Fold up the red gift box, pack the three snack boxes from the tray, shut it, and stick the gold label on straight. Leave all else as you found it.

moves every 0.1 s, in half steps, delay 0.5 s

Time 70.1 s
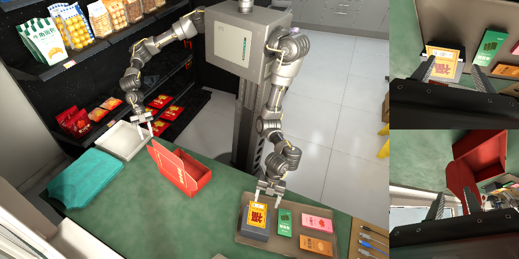C544 R425715457528576441589502546040e415642557 L568743374488596474593501463076e578700455

hold
R499500502 L502498501498500499500
L498496503
hold
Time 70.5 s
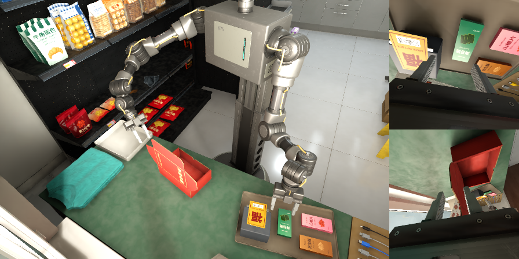C544 R422716454544577454572500569040e417637539 L583745365491597475595501470076e584700447

hold
hold
hold
hold
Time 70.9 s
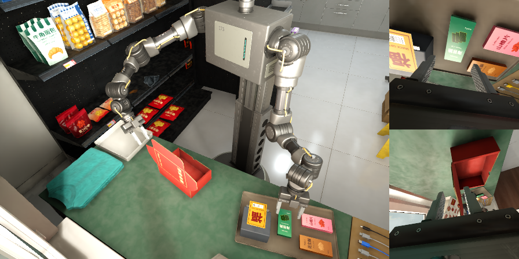C544 R422716454546578457568500573040e418635535 L585746365492597475596500471076e588700447

R500500503 L500496503
hold
hold
hold
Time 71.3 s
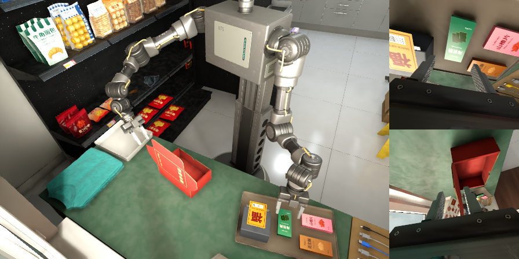C544 R422716453546578457569500573040e418635535 L585747364492597475596500471076e589700447

L501532498
R500498500 L501564498
L504588501
L504586501
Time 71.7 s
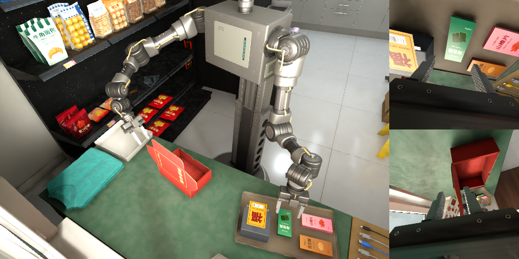C544 R422716454546578457569500573040e417635535 L585746365492597475596500471076e588700447

L503574502
L502556501
L499532502
hold
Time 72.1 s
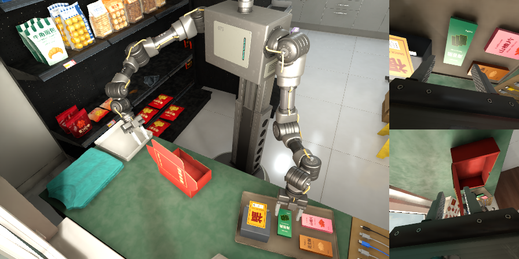C544 R422716454546578457569500573040e417635535 L585755364493597476596500471076e602699448

hold
hold
hold
L500500500500500500478
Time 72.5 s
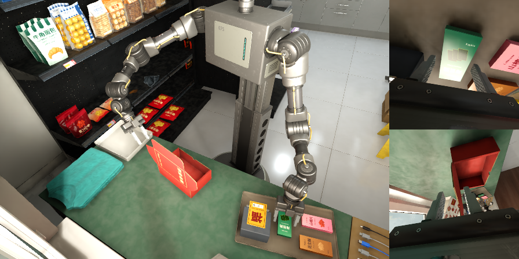C544 R422716453546578457569500573040e417635535 L586767364493597475596500471076e610698448

hold
hold
hold
hold
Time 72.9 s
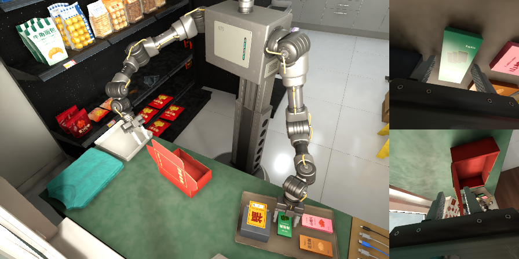C544 R422716454546578457569500573040e417635535 L586767364492597475596500471076e610698448

hold
L498476499500500500496
L498432499
L494398501
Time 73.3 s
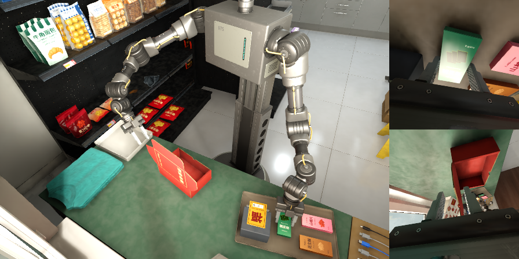C544 R422716454546578457569500573040e417635535 L586767364492597475596500471056e610698448

L489386504
L474406515500502500500e339508494
L451432528500506500500e343500510
L426460545499510502500e386500539
L408478553497512500500e443504560
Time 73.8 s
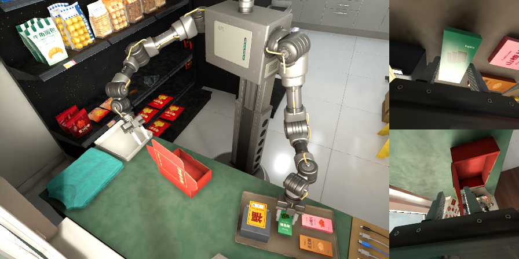C544 R422716453546578457569500573040e417635535 L585757364492596475596500471056e604699449

L396492559496514502500e487508568
L393498560495514504500e519510562
L390500560495514504500e538508549
L388502559496514505500e554508531
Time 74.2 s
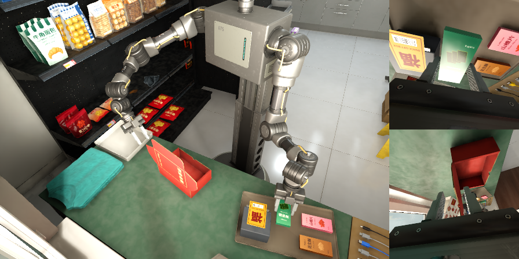C544 R422716453546578457569500573040e417635535 L575742370490596474594500467056e578700450

L388502559496514505500e563506510
L387500560496514505500
L389502564496514505500
L390502563496514505500
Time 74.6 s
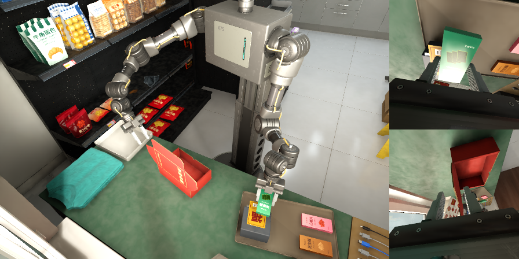C544 R422716454546578457569500573040e417635535 L556742381488595472591500459056e580701462

L392502564496514505500
L391502566496514505500
L392502567496514505500
L392502567496514502500
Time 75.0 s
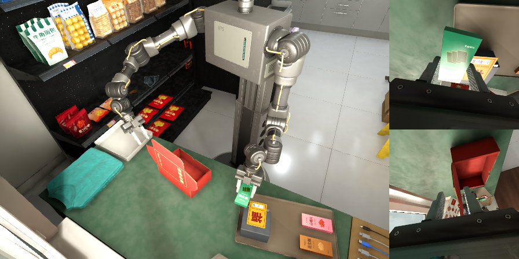C544 R422716454546578457569500573040e417635535 L537742391484594471588500452056e592702461

L395502566496512502500
L395500566496512502500
L396500565496512505500
L396500565496514505500
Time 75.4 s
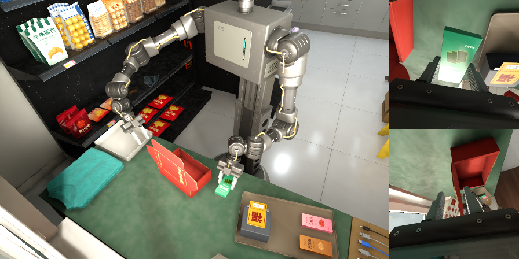C544 R422716453546578457569500573040e417635535 L515742405478593470583501444056e597700447

L395500566498514503500
L394500568496512502500
L414500555496510502500e412478487
L450500530
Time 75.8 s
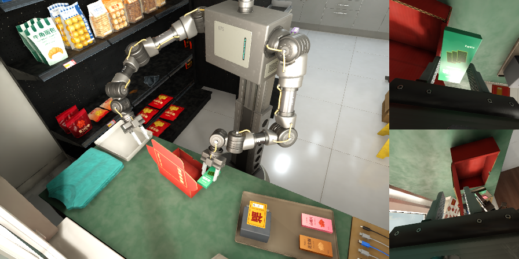C544 R422716454546578457569500573040e417635535 L498742416476592469579500438056e587696436

hold
hold
hold
L503498500
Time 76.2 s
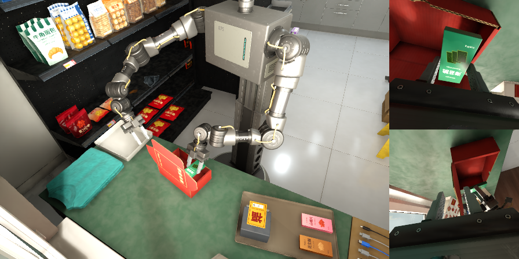C544 R422716454546578457569500573040e417635535 L479743429472591469574500432056e569693431

hold
R501506498 L487510510502500497500
R508512493 L468530526506500495500
R514520488 L449546544510500493500
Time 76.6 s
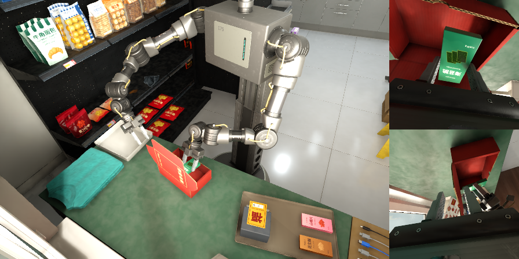C544 R422716453546578457569500573040e417635535 L477743430471591469573500432056e567692431

R514522488 L443554550512500491500
R512524487 L442554551510500490500
R514524488 L442554551510500490500
R514522488 L446554549509500492500
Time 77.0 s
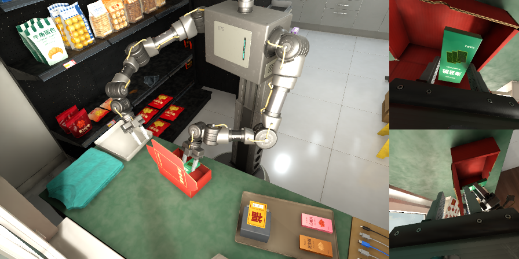C544 R422717453546578457569500573040e418636534 L475745431473591470573500432056e564692433

R514522488 L454552541509500492500
R514522488 L468548529506500495500
R515524486 L484544515
R510518490 L496534505
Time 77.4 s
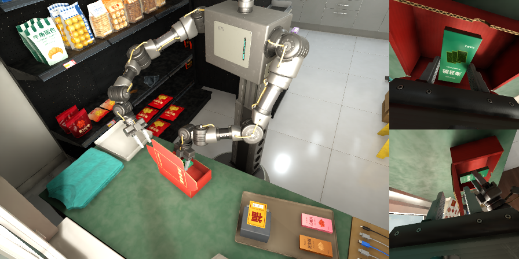C544 R425721451546578457568500573040e420639531 L464755441479595477573500432056e550689440

R508508493
hold
L500500500
R500500500
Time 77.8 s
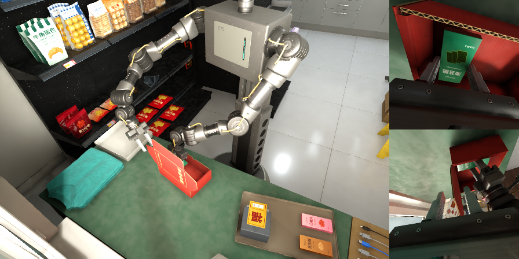C544 R427725449546578457569500573040e422641528 L457765447483597481573500432056e538684447

R500500500
R500500500500500500460 L500500500500500500510
L500500500500500500506
hold
